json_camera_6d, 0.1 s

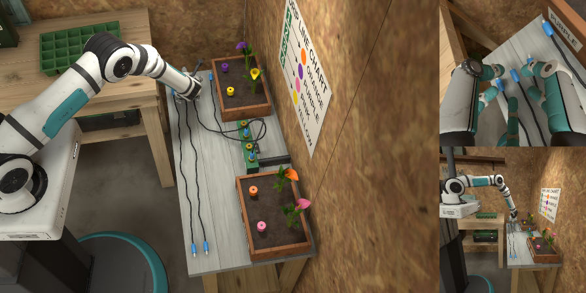R -129 -235 1660, -10 -17 98, 14 97 18, 51, tips 0 -34 147, 32 -10 146, 20 27 146, -19 27 147, -31 -10 146. Base. Camera 1342, -2 -54 -84
{"arm": {"position": [-0.129, -0.235, 1.660], "rotation": [0.986, -0.151, 0.077, 0.135, 0.974, 0.182], "gripper": 0.051, "thumb": [0.000, -0.034, 0.147], "index": [0.032, -0.010, 0.146], "middle": [0.020, 0.027, 0.146], "ring": [-0.019, 0.027, 0.147], "little": [-0.031, -0.010, 0.146]}, "base": [0.000, 0.000, 0.000]}

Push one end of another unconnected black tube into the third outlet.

{"arm": {"position": [-0.134, -0.240, 1.678], "rotation": [0.986, -0.148, 0.074, 0.133, 0.974, 0.181], "gripper": 0.051, "thumb": [0.000, -0.034, 0.147], "index": [0.032, -0.010, 0.146], "middle": [0.020, 0.027, 0.146], "ring": [-0.020, 0.027, 0.146], "little": [-0.031, -0.010, 0.146]}, "base": [0.000, 0.000, 0.000]}
